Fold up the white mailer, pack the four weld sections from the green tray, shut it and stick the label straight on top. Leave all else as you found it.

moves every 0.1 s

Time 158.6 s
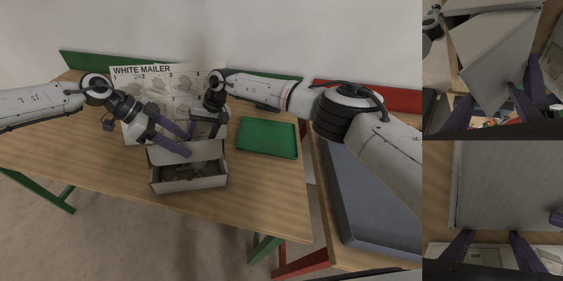C548 R489627363470595496406470485069e561549313 L486602338569573503485511598065e395536279 E492548

L500513496510500502500
L500512494511500502500
L500512494512500502500
L500512495512500502500
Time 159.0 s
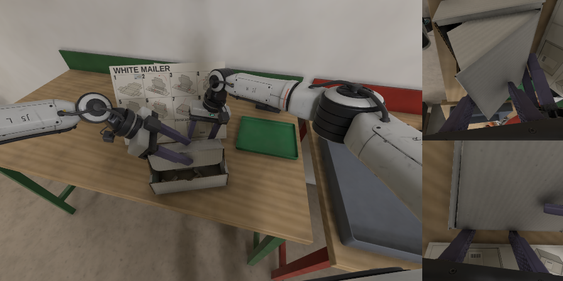C548 R489627363470595496406469485069e561549313 L486607335567573516485492599065e390536275 E492548

L500511495511500502500
L500511495511500502500
L500511494511500503500e497489497
R499501499500500500500 L500510493509500502500e502486501
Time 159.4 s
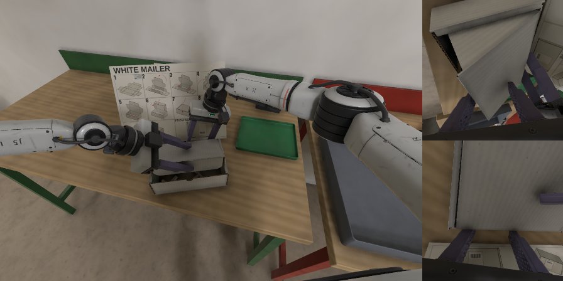C548 R489627363470595495406469485069e561549313 L486611333565570530485474595065e388533272 E492548

L501509490504501501500e502493501
L502509488498501501500e501499501
hold
L501504495
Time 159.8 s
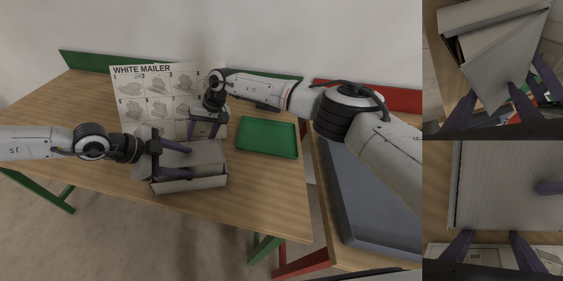C548 R489627363470595496406469485069e561549313 L487612330564570530485473595065e388530272 E492548

L500504497
L500503498
hold
hold
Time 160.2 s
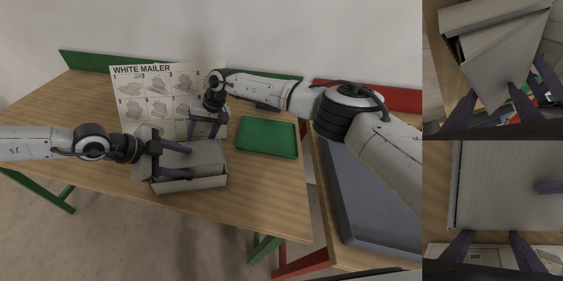C548 R489627363470595496406469485069e561549313 L487612330564570530485473595065e388530272 E492548

Re500493501
Re497485503
Re497483502
Re496481501
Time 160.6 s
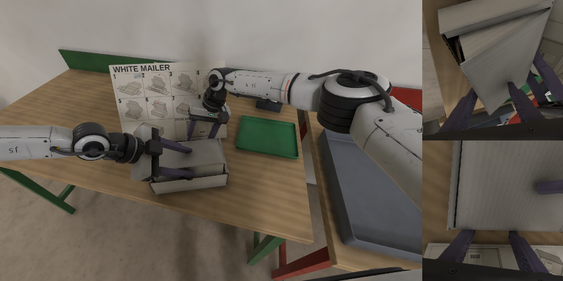C548 R489626363470595496406469485069e560543313 L487612330564570530486473595065e388530272 E492548

Re494482501
Re493483500
Re493484499
Re491485499 Le501500501
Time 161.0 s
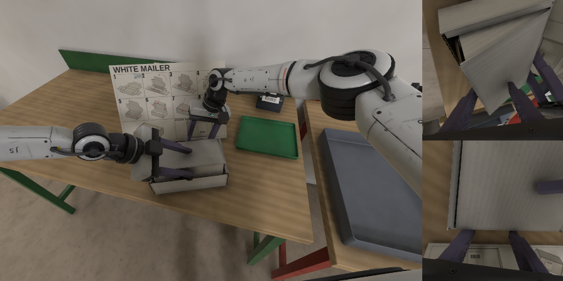C548 R489626363470595496406469485069e557536314 L487612330564571530486473595065e388530272 E492548

Re490486498
Re489486498
Re489488498
Re491491498
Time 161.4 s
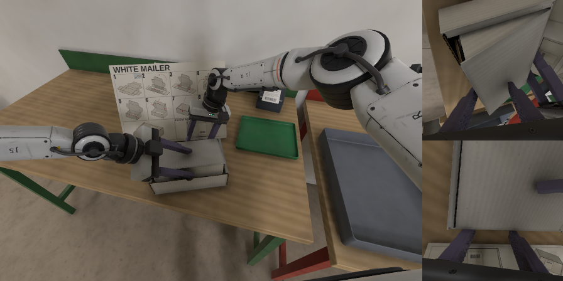C548 R489626363470595496406469485069e552530313 L487612330564571530486473595065e388530272 E492548

hold
hold
hold
R510483507500500500489e513495501 L500501495494500499511
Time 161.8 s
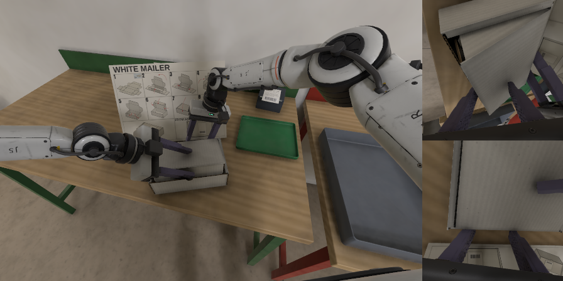C548 R490625363470595495406469485069e551529313 L487612329565571529486474596065e388530272 E492548

R520466513500500500480e524491502 L501499490490500498500
R528460512500501501500e533488502 L502496487490500499500
R532464508500502502475e539487499 L503494485491500499509
R537471510501508505500e546486496 L503495486493500499500
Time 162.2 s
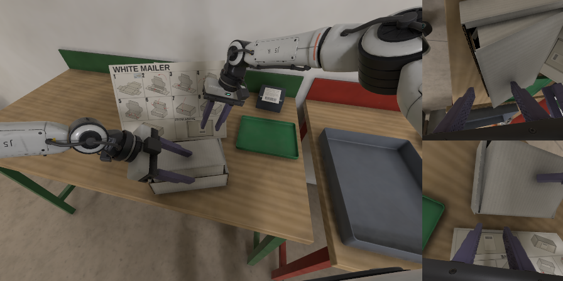C548 R502609368467594497406467488044e565523313 L488610324566572519485488598076e387531271 E492548

R539478514503514508500e551488493 L502502486494500499494
R539485518504518511500e552492489 L502509490495500499500
R537491520504521513497 L501515494495500500500
R536495521504522514500 L500515498
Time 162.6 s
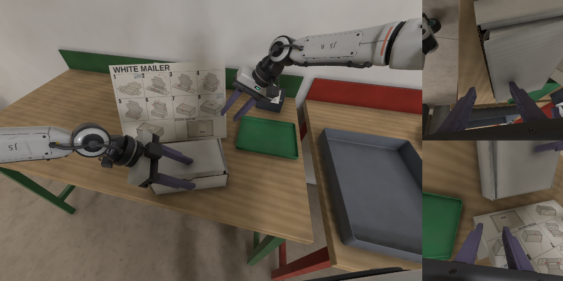C548 R519603376453587515414451512041e588520308 L488614320567573515485494599070e387533271 E492548

R535496521505522514500 L500513499498500500496
R535496520505522514500 L500512500498500500500
R535495520505522514500 L500512499
R535497522505522514500 L500513499
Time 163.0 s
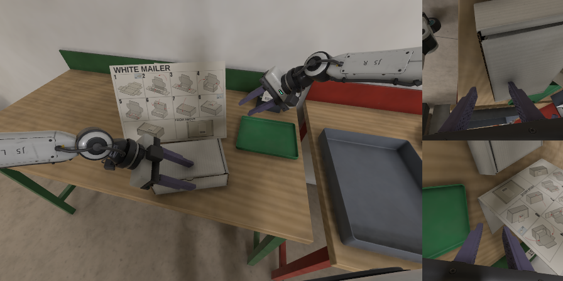C548 R535601386444573539435432534041e606523301 L488616321568572515485494599066e387536272 E492548

R535497523505522514497
R535497522504522514500
R535497522504522514500
R534497523505522513500
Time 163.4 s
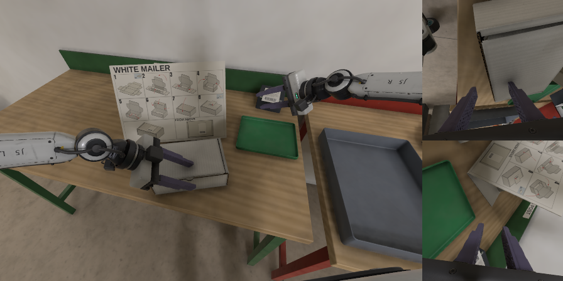C548 R551599395448558563465418546038e616528294 L488616321568572516485493599066e387536272 E492548

R534497522505523513497
R535496522505523514500
R535497522505522514500
R536497523505522513500
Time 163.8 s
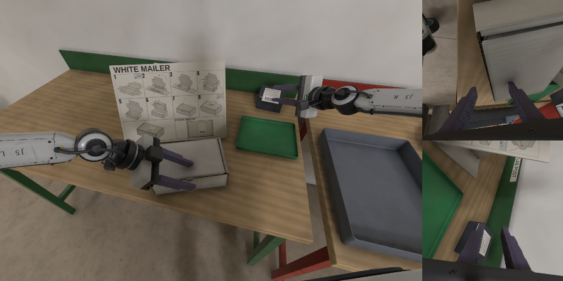C548 R564597404460544580496412547035e620531290 L488616321568572516485493599066e387536272 E492548

R533497521505521512500
R520499513503513508500
hold
hold
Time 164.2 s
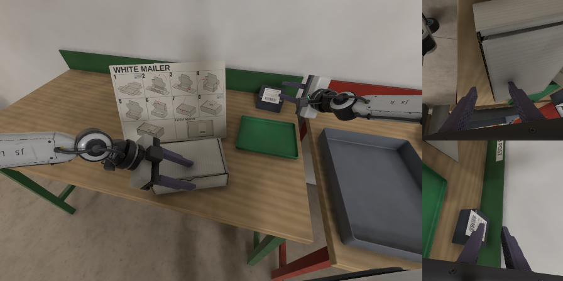C548 R573596409472536589516410541035e620534290 L488616321568572516485493599066e387536272 E492548

hold
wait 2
R500502503
R499503503
hold
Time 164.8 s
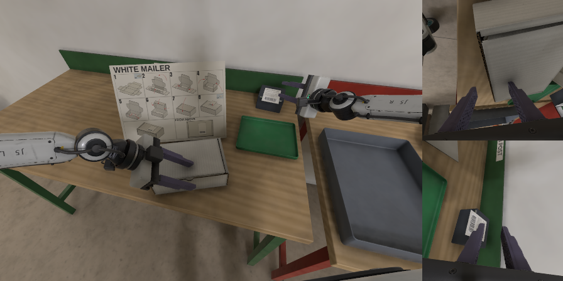C548 R573596409472536589516410541035e619534291 L488616321568572516485493599066e387536272 E492548

hold
hold
R499519507504500498500 L500504499
R497536511508500497500 L500497499
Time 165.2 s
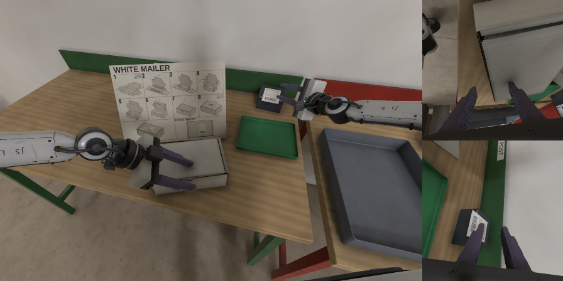C548 R572601411472533590514408538035e619538291 L488616321567573515485494599066e387536272 E492548

R498542511509500497500 L500496499
R498535509509500497496e482539507
R498527510506500498500
R496519514504499499491
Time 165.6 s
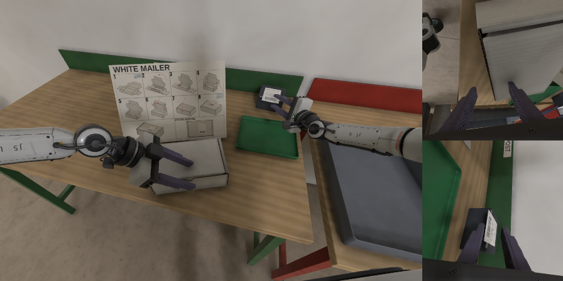C548 R571615416473524593510404527035e611555294 L488615320567573513485496599066e387535272 E492548

R495512517502500499500 L500504500
R495508517500500499471 L500509500
R497504511 L500511500
R500503504 L499514500
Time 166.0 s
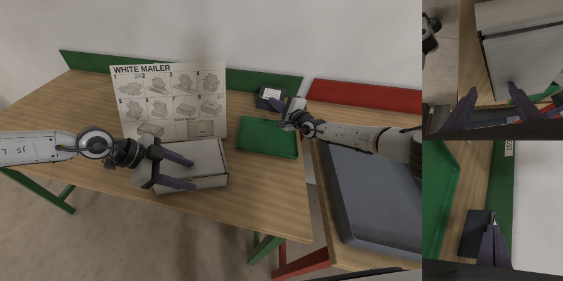C548 R570617422473523593509404526000e603560299 L488616321567572515485494599066e387536272 E492548

hold
hold
hold
R499497498 L497496500496500502497
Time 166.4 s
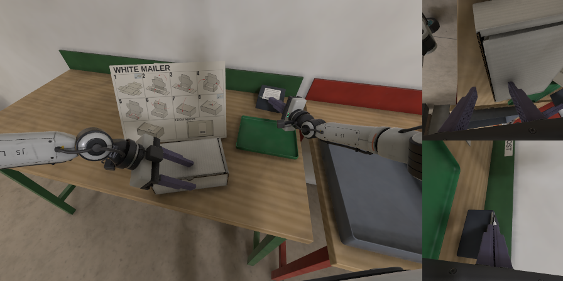C548 R569617422473523594509404526000e603560298 L488616321567572515485494599066e387536272 E492548

R497488493 L493479503495500504478
R494474485 L485470511496500506500
R493464478e526472488 L475474516497500510460e503475501
R489469469500499500500e527470485 L470482521497500512475e506477504
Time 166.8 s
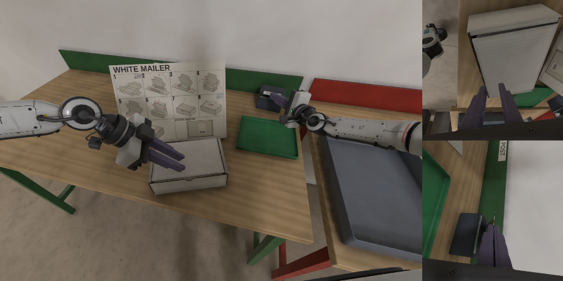C548 R567605414473523593509404526000e612552294 L480605326558581511485497599022e387528271 E492548

R487475463500497500500e526475481 L468487524496500513474e509482506
R485484457500495500500e524484479 L467489524496500513500e511484508
R482492454500494500500e520491479 L469489522497499512500
R478496455500494500500e516495481 L481494513498499508500
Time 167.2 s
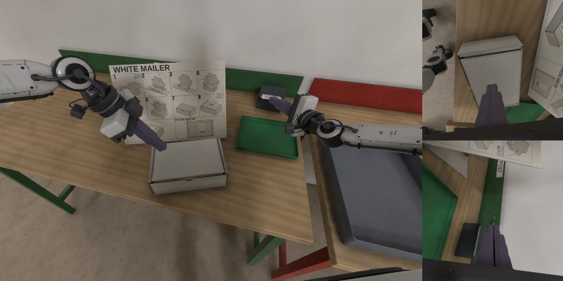C548 R560599394467524591507404528000e623544285 L466600336543590507485500599000e391521274 E492548

R474498456501493501500e512497485
R471499457501493501500e510498487
R470499458500493500500
R470500459500493500500 L500500501
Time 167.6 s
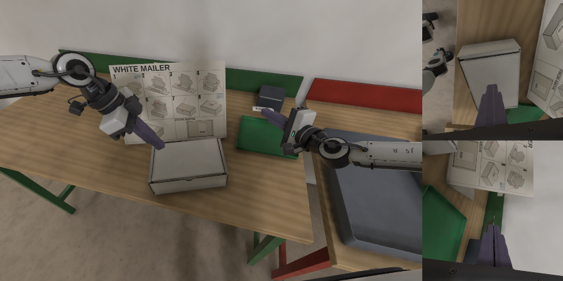C548 R547599375458524588505404528000e627543279 L465600336542591506484500599000e392520275 E492548

R470500459500493500500
R469500459500494500500
R468500460500494501500
R466500462500493501500e496504505
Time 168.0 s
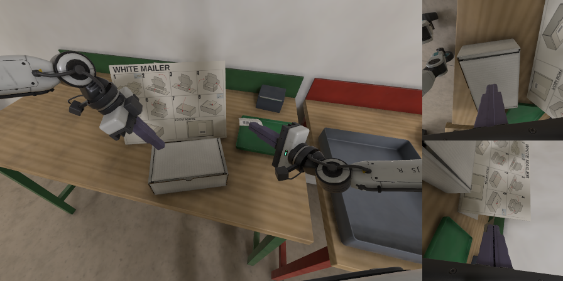C548 R534599357450524583503404529000e628545278 L465600336542591506484500599000e392520275 E492548

R464500465501493500500e492503512
R461501469501493500500 L500500500
R457502473500493500500
R455502476499493500500
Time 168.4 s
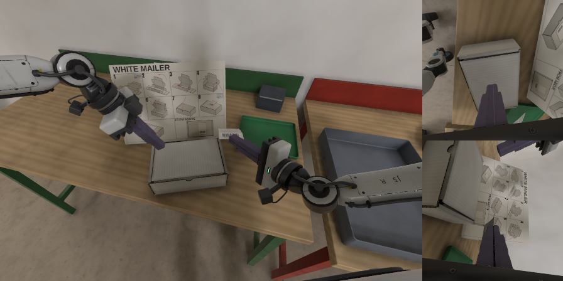C548 R515599343441523578499404528000e623548285 L465600336542591506484500599000e392520275 E492548

R454502478500493500500e473512526
R453502480500494500500e468512528
R453503481500494500500e466513526
R454503481500494500500e464514523
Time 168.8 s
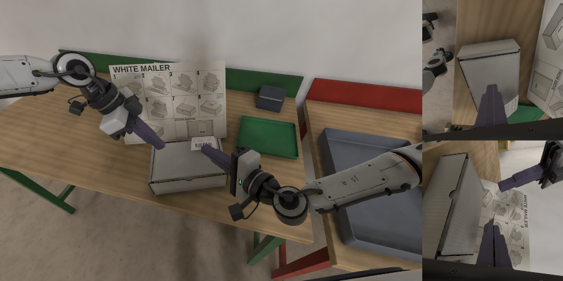C548 R495600334434523572497404528000e609554296 L465600336542591506484500599000e392520275 E492548

R457502481500494500500e466512519
R474501488
R492500496
R500500500
